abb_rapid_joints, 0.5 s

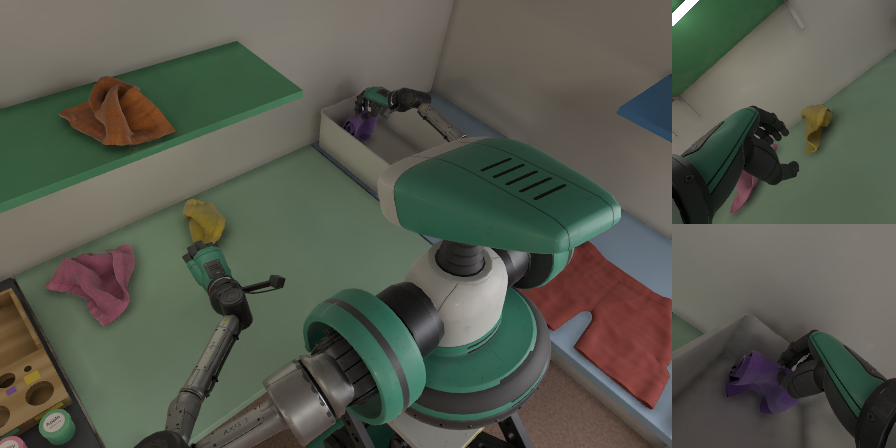R joints 69 47 -43 46 -98 35 154, 742 -474 120, 39 4 -92, 92 7 39, 5, tips 12 41 122, 21 60 125, 4 63 126, -13 57 122, -28 58 109. L joints 32 75 -51 132 -12 -43 86, 514 204 100, 56 -11 -82, -81 13 -57, 44, tips 15 -17 124, 21 -76 126, 4 -76 126, -13 -76 122, -28 -78 109. Torso joints 214. Base. Camera -160 515 1015, 48 -50 -72, -65 -76 9
T_ROB_R: MoveAbsJ [69.2,47.1,-43.2,46.0,-97.8,34.9,154.2], vmax, fine, tool0;
T_ROB_R: g_MoveTo 5.5;
T_ROB_R: Set_thumb [11.9,41.2,121.9];
T_ROB_R: Set_index [20.7,60.4,125.4];
T_ROB_R: Set_middle [3.8,62.9,125.7];
T_ROB_R: Set_ring [-13.0,56.9,121.7];
T_ROB_R: Set_little [-28.0,58.2,108.7];
T_ROB_L: MoveAbsJ [32.3,75.2,-50.5,132.3,-12.1,-43.3,85.8], vmax, fine, tool0;
T_ROB_L: g_MoveTo 44.2;
T_ROB_L: Set_thumb [15.3,-17.1,124.2];
T_ROB_L: Set_index [21.1,-76.3,125.6];
T_ROB_L: Set_middle [3.8,-76.4,125.5];
T_ROB_L: Set_ring [-12.9,-76.5,121.6];
T_ROB_L: Set_little [-27.6,-78.3,109.1];
Set_torso [213.9];
Set_base [0.0,0.0,0.0];

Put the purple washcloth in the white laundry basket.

T_ROB_R: MoveAbsJ [61.3,52.8,-42.0,55.4,-95.9,31.3,156.5], vmax, fine, tool0;
T_ROB_R: g_MoveTo 0.0;
T_ROB_R: Set_thumb [16.9,55.7,116.2];
T_ROB_R: Set_index [20.3,49.8,121.7];
T_ROB_R: Set_middle [4.1,55.6,122.6];
T_ROB_R: Set_ring [-12.8,55.8,121.2];
T_ROB_R: Set_little [-28.0,58.6,108.8];
T_ROB_L: g_MoveTo 44.5;
T_ROB_L: Set_thumb [15.4,-16.9,124.2];
T_ROB_L: Set_index [21.1,-76.4,125.6];
T_ROB_L: Set_middle [3.8,-76.5,125.5];
T_ROB_L: Set_ring [-12.9,-76.2,121.6];
T_ROB_L: Set_little [-27.6,-78.5,109.1];
Set_base [-0.1,0.1,0.0];
